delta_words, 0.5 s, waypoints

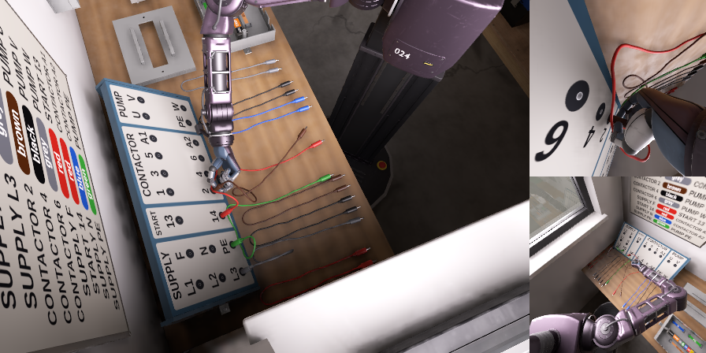R -93 887 282, -42 12 -90, 72 65 -25, 0, tips 12 34 89, 15 54 92, 5 37 53, -9 36 47, -19 35 43. Base. Camera 958, 4 94 34, 100 -4 0

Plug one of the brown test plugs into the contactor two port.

R right 4 up 1 near 1 tipaway 0t503497499i501494496m500499507r500498505l501498504 B500500501
